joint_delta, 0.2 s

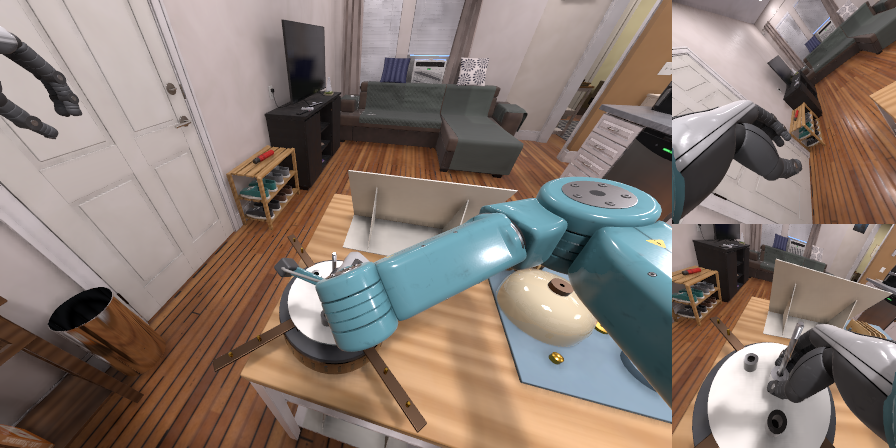R joints 100 14 -99 126 46 -103 154, 442 3 168, 24 36 -90, 83 -56 0, 23, tips 15 27 124, 22 64 125, 4 65 126. L joints 130 75 -77 109 78 -82 36, 508 388 463, 34 1 -94, -94 -5 -34, 33, tips 15 -23 124, 21 -71 125, 4 -71 125. Torso joints 257. Base. Head 0 39. Camera 174 1 543, 78 0 -63, 0 -100 0

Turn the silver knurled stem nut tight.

R525604475541454696316503t500498500i500502500m500503500 L501498501499500498500499t500501500i500500500m500500500 T499 E500500
